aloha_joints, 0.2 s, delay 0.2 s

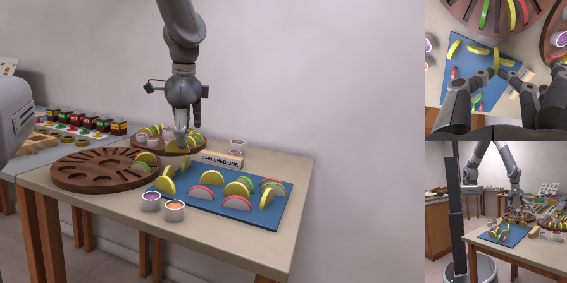R joints 49 32 -6 116 6 31 -50, 361 -406 116, 10 -5 -99, 91 -41 11, 5, tips 0 -16 176, 30 113 166, 0 12 178, -30 113 166. Torso joints 871. Base. Camera -326 -196 333, 88 -38 -29, -38 -92 7
[0.862, 0.557, -0.113, 2.031, 0.101, 0.544, -0.878, 0.04, 0.000, -0.016, 0.176, 0.030, 0.113, 0.166, 0.000, 0.012, 0.178, -0.030, 0.113, 0.166, 0.871, 0.000, 0.000, 0.000]

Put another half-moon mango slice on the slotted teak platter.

[0.684, 0.545, -0.112, 2.128, 0.138, 0.442, -0.692, 0.00, 0.000, -0.014, 0.175, 0.030, 0.113, 0.166, 0.000, 0.008, 0.177, -0.030, 0.113, 0.166, 0.871, 0.000, 0.000, 0.000]
